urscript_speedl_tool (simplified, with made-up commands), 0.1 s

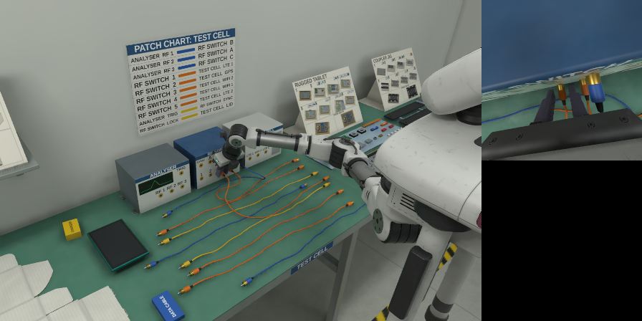R -57 814 1233, -27 90 33, 78 0 63, 27. Base. Camera 1666, 1 52 85, 100 -2 0

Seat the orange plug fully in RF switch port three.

speedl(in_tool([0.000, 0.000, 0.000, 0.00, 0.00, 0.00]), a=5)
rq_move(255)
set_base([0.000, 0.000, 0.00])
